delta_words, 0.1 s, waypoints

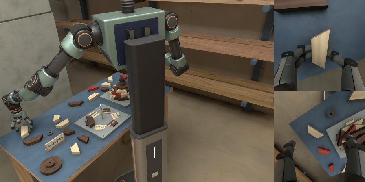R 70 699 1508, 0 100 0, -89 0 -45, 126, tips 0 -75 146, 12 74 147, -12 74 147. L -763 853 1050, 0 100 0, -91 0 -41, 36, tips 0 26 145, 12 -27 146, -12 -26 146. Base. Camera 883, -3 50 87, 100 6 0

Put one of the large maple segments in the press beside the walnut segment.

R right 1 tipaway 0i500500500m500500500 L right 2 up 32 cw 1 close 14t500491498i500507499m500507499 B500500500
